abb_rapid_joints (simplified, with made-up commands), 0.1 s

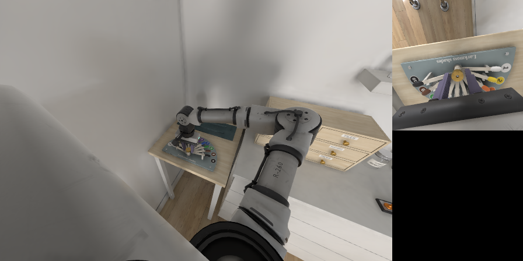R joints 9 104 -102 112 99 -73 86, 568 326 863, 0 0 -100, -24 97 0, 36. Torso joints 622. Camera 237 47 1418, 59 41 -70, 57 -82 0
MoveAbsJ [9.2,104.2,-102.4,111.8,99.0,-73.4,85.5], v10, fine, tool0;
g_MoveTo 36.4;
Set_torso [622.2];

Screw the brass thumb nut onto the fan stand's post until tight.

MoveAbsJ [9.3,104.4,-102.0,111.8,99.4,-73.7,85.5], v20, fine, tool0;
